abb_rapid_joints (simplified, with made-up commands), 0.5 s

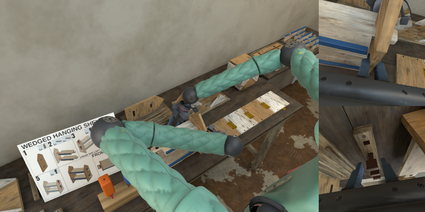R joints 84 40 -112 103 98 -38 -36, 733 -50 64, 0 53 -85, -100 1 0, 42. L joints 81 12 -117 128 -159 103 123, 553 -101 127, 79 0 -62, 0 -100 -1, 12. Torso joints 788. Base. Camera 97 416 1045, 59 -36 -72, -54 -84 -3
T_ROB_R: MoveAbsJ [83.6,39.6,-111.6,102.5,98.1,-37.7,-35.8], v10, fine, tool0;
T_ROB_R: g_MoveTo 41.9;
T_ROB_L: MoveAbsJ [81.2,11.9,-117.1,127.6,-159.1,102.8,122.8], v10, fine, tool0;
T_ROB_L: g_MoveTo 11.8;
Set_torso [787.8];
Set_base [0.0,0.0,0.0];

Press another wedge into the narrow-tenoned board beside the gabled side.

T_ROB_R: MoveAbsJ [83.5,39.6,-111.5,102.5,98.0,-37.5,-35.2], v10, fine, tool0;
T_ROB_R: g_MoveTo 0.0;
T_ROB_L: MoveAbsJ [81.4,11.6,-117.2,127.5,-158.8,103.2,122.4], v10, fine, tool0;
T_ROB_L: g_MoveTo 0.2;
